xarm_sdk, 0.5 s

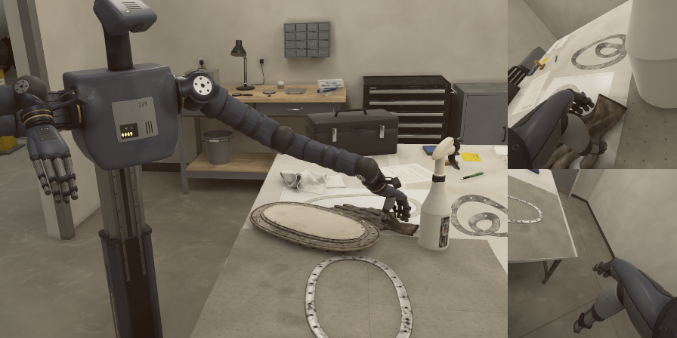R 400 -280 352, 0 0 -100, 100 0 0, 96, tips 15 -12 123, 21 106 124, 4 106 125, -13 107 122, -28 104 102. L 509 675 29, 8 2 -100, -4 -100 -2, 70, tips 15 -5 124, 21 -89 125, 4 -89 125, -12 -90 122, -28 -92 108. Camera 1464 -494 719, -79 52 -32, 56 82 -4
right.set_servo_cartesian([400.0, -280.3, 352.3, -179.9, 0.0, 90.0])
right.set_gripper_position(850)
right.move_thumb(15.0, -12.0, 123.1)
right.move_index(21.1, 105.6, 124.2)
right.move_middle(4.0, 106.3, 125.3)
right.move_ring(-12.5, 106.7, 121.6)
right.move_little(-28.1, 104.4, 102.2)
left.set_servo_cartesian([509.1, 674.8, 29.3, -178.9, -4.3, -2.4])
left.set_gripper_position(616)
left.move_thumb(14.6, -4.6, 124.1)
left.move_index(21.0, -89.2, 125.2)
left.move_middle(4.1, -89.3, 125.3)
left.move_ring(-12.5, -90.3, 121.6)
left.move_little(-27.6, -91.7, 108.3)

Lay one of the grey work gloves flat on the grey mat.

right.set_servo_cartesian([399.3, -280.4, 352.4, -180.0, 0.0, 90.0])
right.move_thumb(14.9, -12.0, 123.1)
left.set_servo_cartesian([509.2, 674.8, 26.1, -178.8, -4.4, -2.4])
left.set_gripper_position(516)
left.move_thumb(14.6, -10.1, 124.1)
left.move_index(21.0, -83.7, 125.2)
left.move_middle(4.1, -84.8, 125.3)
left.move_ring(-12.5, -85.8, 121.6)
left.move_little(-27.6, -85.2, 109.3)
